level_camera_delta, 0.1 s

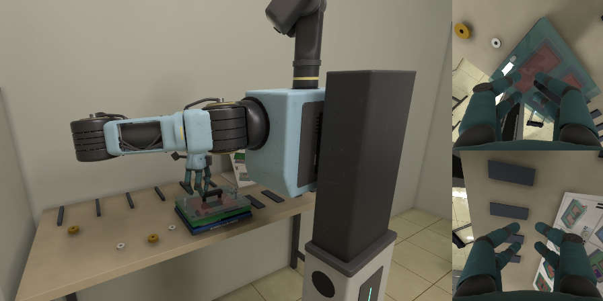R 163 345 988, 0 100 0, -62 0 78, 22, tips 18 -19 131, 19 19 131, -19 19 131, -19 -19 131. L -98 354 771, 0 100 -1, 30 1 95, 20, tips 19 19 131, 19 -17 130, -19 -17 130, -19 17 130. Base. Camera 1267, 0 27 96, 100 1 0

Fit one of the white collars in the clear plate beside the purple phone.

R500500500500500500499t500500501i500500500m500500500r500500500 L478497482500547500504t500501500i500497501m500497501r500503501 B500500500
